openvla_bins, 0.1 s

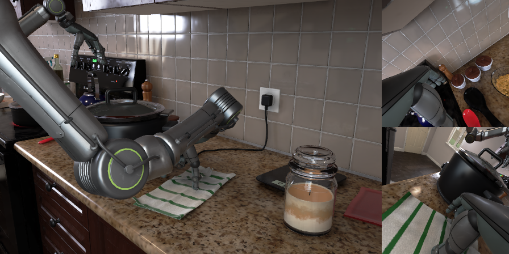R -33 141 919, -4 96 29, -80 -20 56, 63, tips 18 1 148, 18 112 149, 7 52 89, -11 48 79, -25 47 71. L -431 -277 1405, 0 97 26, -74 17 -66, 114, tips 18 13 147, 25 -124 148, 5 -124 149, -15 -125 145, -33 -123 122. Camera 403, 0 -97 -26

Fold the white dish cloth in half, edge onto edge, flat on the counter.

128 128 128 128 128 128 143 128 127 128 128 128 128 128 128 128 128 128 128 128 128 128 128 128 128 128 128 128 255 128 128 128 128 128 128 128 128 128 128 128 128 128 128 128
